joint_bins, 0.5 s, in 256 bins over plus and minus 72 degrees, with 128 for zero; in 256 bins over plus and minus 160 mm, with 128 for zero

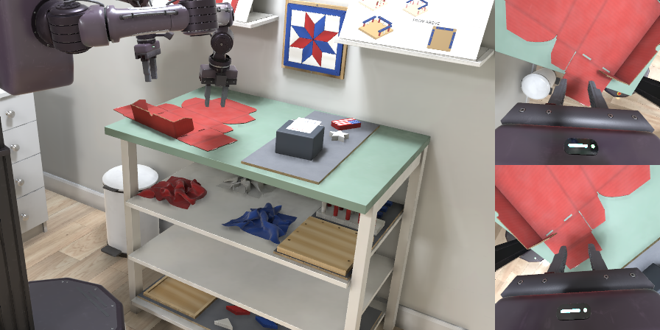R joints 97 33 -106 77 -73 14 74, 573 -169 119, 1 15 -99, 87 -48 -7, 40. L joints 97 34 -106 79 -73 14 76, 569 172 122, 1 -15 -99, -87 -49 6, 40. Torso joints 744. Base. Camera -592 -1503 730, 64 64 -42, 72 -69 4

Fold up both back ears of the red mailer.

120 106 123 89 129 133 193 93 119 107 125 89 128 131 193 93 127 128 128 128
